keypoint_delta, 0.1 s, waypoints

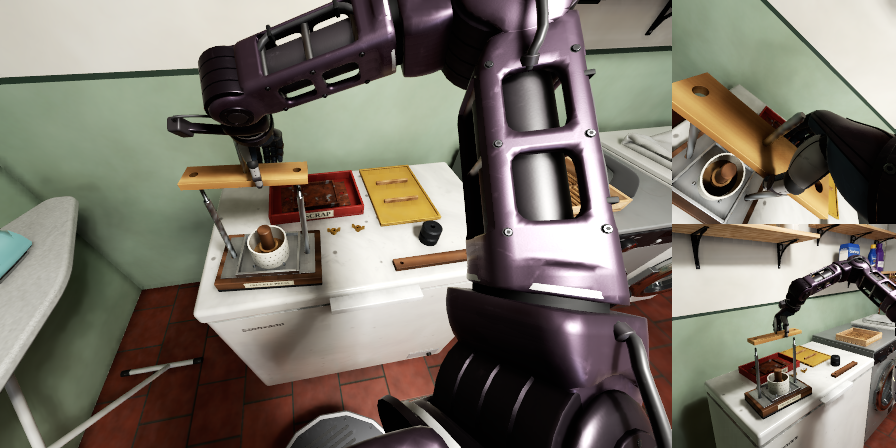R -143 273 393, -4 100 0, -10 0 100, 50, tips 12 9 104, 17 72 105, 3 72 105, -11 72 102, -23 69 92. Base. Head -30 46. Camera 571, 0 73 69, 100 0 0

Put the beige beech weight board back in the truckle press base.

R499528501498500514500500485t502527495i500484498m500491499r500495500 B499500500 E504501
